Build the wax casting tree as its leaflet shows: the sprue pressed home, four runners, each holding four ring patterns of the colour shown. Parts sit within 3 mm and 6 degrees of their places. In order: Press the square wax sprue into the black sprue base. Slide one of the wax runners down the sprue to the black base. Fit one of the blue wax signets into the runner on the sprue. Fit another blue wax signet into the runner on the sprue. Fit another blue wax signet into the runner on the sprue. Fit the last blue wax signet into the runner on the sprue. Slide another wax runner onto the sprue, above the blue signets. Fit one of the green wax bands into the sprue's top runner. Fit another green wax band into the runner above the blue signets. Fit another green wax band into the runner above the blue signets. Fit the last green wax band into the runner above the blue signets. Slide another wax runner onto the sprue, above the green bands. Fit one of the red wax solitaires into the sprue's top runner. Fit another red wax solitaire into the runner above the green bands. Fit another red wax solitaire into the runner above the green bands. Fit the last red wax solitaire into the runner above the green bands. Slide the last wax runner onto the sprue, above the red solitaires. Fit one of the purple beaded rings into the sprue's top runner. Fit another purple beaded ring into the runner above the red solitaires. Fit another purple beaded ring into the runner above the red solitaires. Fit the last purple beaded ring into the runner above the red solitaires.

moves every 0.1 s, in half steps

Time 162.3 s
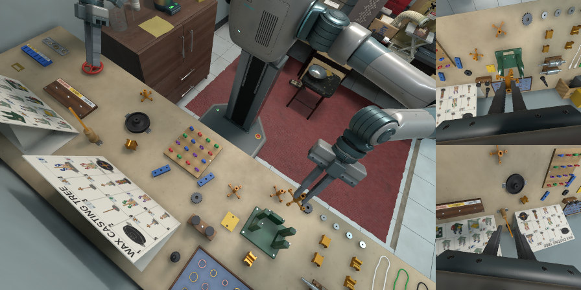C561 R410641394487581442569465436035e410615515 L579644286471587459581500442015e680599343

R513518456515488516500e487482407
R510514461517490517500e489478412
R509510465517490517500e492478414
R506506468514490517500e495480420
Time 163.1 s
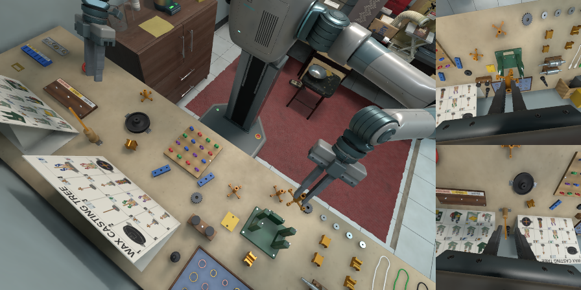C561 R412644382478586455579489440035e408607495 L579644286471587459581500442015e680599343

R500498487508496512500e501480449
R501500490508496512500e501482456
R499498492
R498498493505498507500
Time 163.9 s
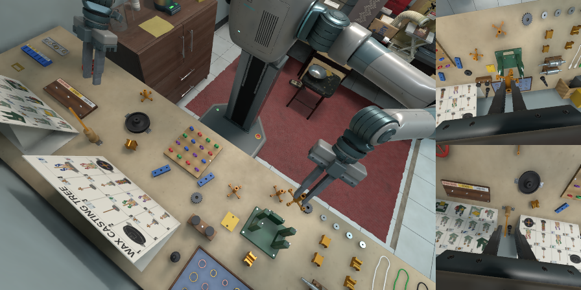C561 R412643379471587459582500442035e408602489 L579644286471587459581500442015e680599343

R500504503 L496500507
R497526497 L476500522
R489552491 L449500541
R483584483 L416500565
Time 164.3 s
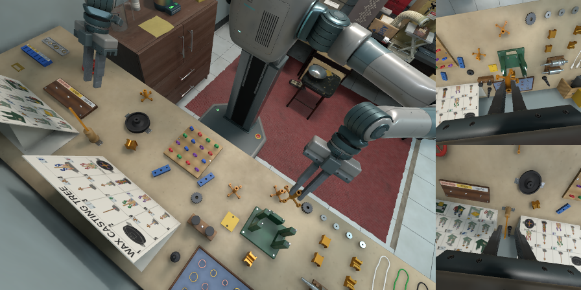C561 R411647378471587459582500442035e408604489 L575644289471587459581500442015e679599341

R477606478 L390500583
R475618476 L374500595e378488425
R475618476 L369500602e362482425
R480604480 L369500604
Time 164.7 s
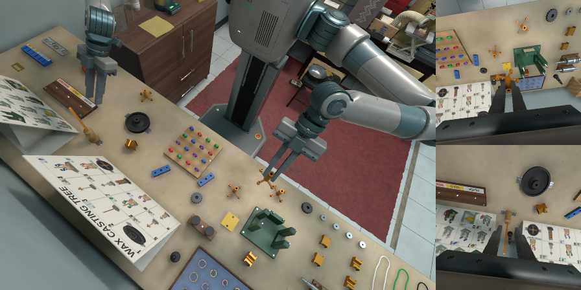C561 R407665374472587459582500442035e408611487 L555644304471587459582500442015e663597331

R485584484 L368500606
R489552491 L369500604
L373500600
R499510502 L392500587
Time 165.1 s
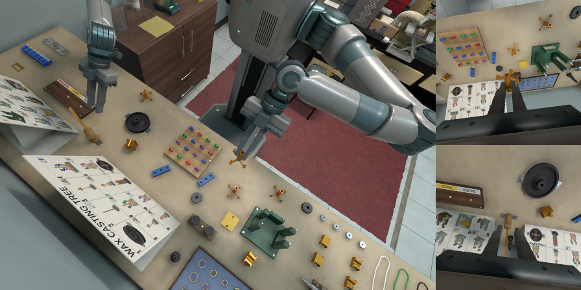C561 R405674372471587459582500443035e409616486 L534644319471587459582500442015e638594322

L415500569
R503502503502500501500 L448500545
Le454500495
L494500510
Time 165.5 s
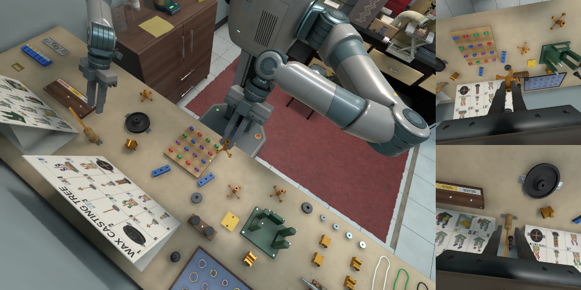C561 R405674372471587459582500443035e409616485 L525644326471587459582500442015e623592319

hold
hold
hold
L500500503500498500500
hold
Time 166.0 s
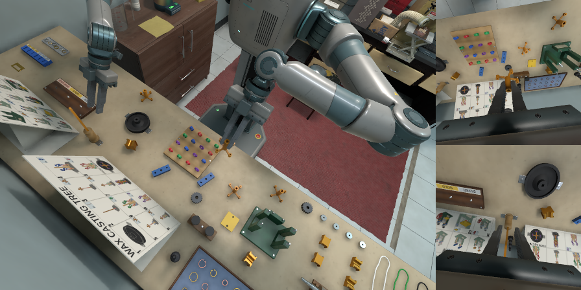C561 R405674372471587460582501442035e409616485 L525644326471587459582500442015e623592319

R495504490
R482514472
R469522453498500499500
R461528441
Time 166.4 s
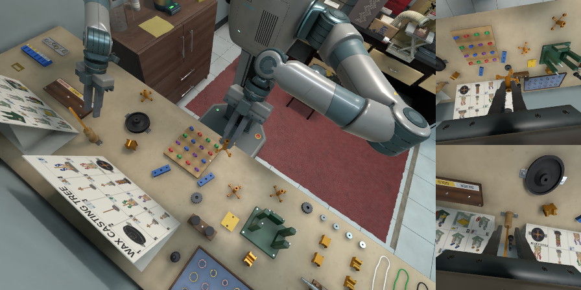C561 R402677367472587460582500443035e410617482 L525644326471587459582500443015e622592319

R458524438
R463520442
R471512457
R484506476
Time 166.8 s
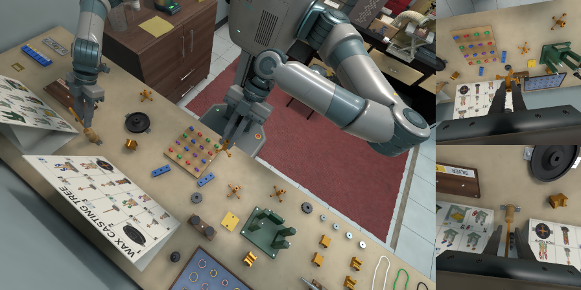C561 R396680358472587459582500443035e411619474 L525644326471587459582500443015e622592319

hold
hold
R500500500499500502500
hold
hold
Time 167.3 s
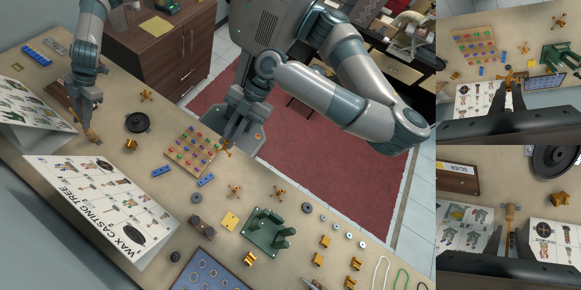C561 R395680357471587459582500443035e411619473 L525644326471587459582500443015e623592319

R503500503500500500465
hold
hold
hold
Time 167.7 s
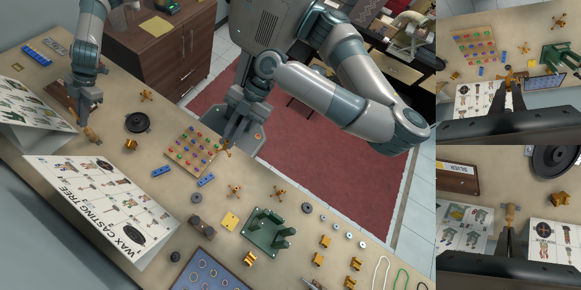C561 R395680357471587459582500443006e411619473 L525644326471587459582500443015e623592319

R502484501
R502458501
R503430503
R503410503
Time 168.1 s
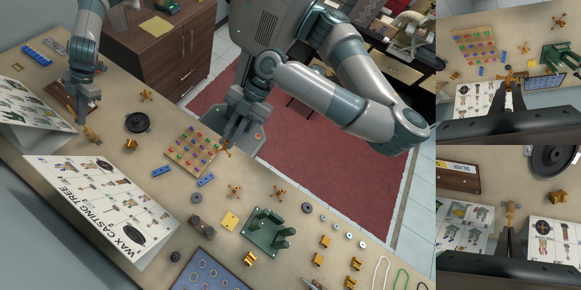C561 R395675357472587459582500443006e411617473 L525644326471587459582500443015e622592319

R506402505
R513406509
R536426520
R567456539
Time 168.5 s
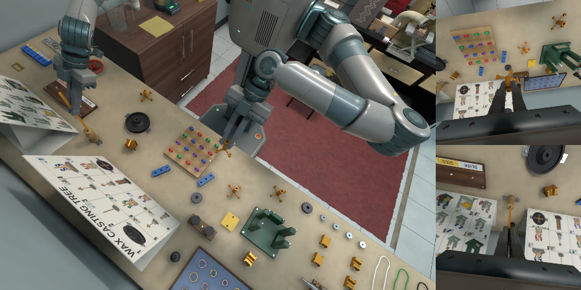C561 R396660358471586459582500443006e410610473 L525644326471587459582500443015e623592319

R600484556e497496513
R624500571e496500520
R640510579
R647514583
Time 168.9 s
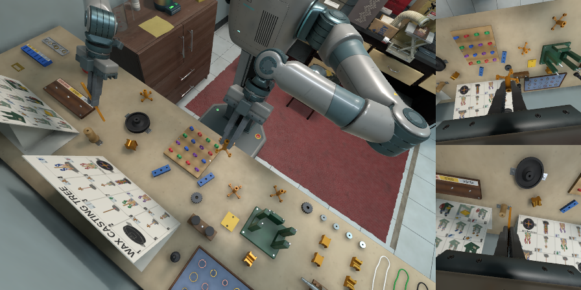C561 R414658368471586458582500443006e409609479 L525644326471587459582500443015e623592319

R640524579
R621540568
R588554551
R555566531
